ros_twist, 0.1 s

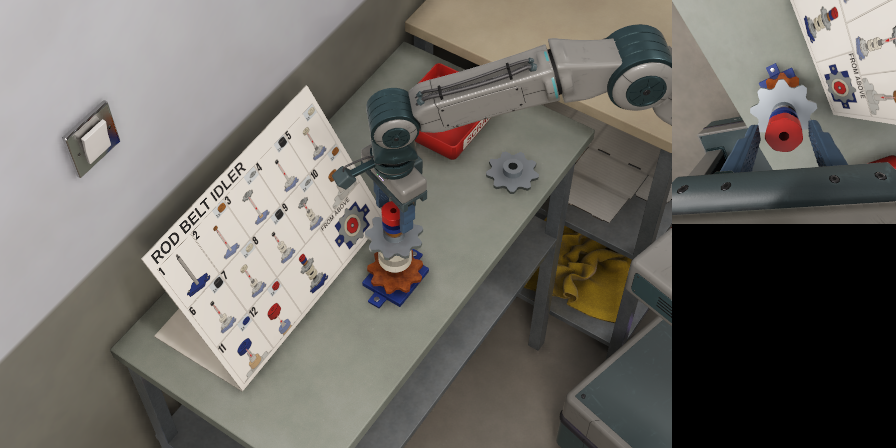R 429 515 191, 1 0 -100, 100 -9 1, 54. Camera -399 1219 1621, 49 -35 -80, -64 -76 -6

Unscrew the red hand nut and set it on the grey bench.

twist: {linear: {x: 0.000, y: 0.000, z: 0.000}, angular: {x: -0.01, y: 0.01, z: 0.50}}
gripper: {position: 0.054}
